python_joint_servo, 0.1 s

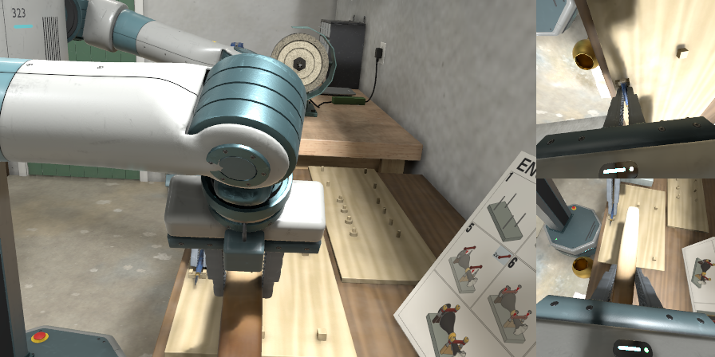R joints 80 56 -74 55 -64 99 -98, 648 -478 951, -10 57 -82, 99 17 0, 39. L joints 76 3 -93 94 70 -63 -167, 528 -218 827, 6 -42 -91, 99 16 0, 9. Torso joints 678. Base. Camera 733 -946 1237, -13 94 -33, 99 15 5
right.servo_j([1.397, 0.978, -1.298, 0.960, -1.119, 1.725, -1.714])
right.gripper.move(0.039)
left.servo_j([1.324, 0.053, -1.621, 1.647, 1.226, -1.098, -2.921])
left.gripper.move(0.009)
torso.move(0.678)
base.move(0.000, 0.000, 0.000)

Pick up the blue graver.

right.servo_j([1.398, 0.979, -1.297, 0.961, -1.119, 1.726, -1.713])
right.gripper.move(0.029)
left.servo_j([1.344, 0.056, -1.607, 1.663, 1.242, -1.115, -2.908])
left.gripper.move(0.000)
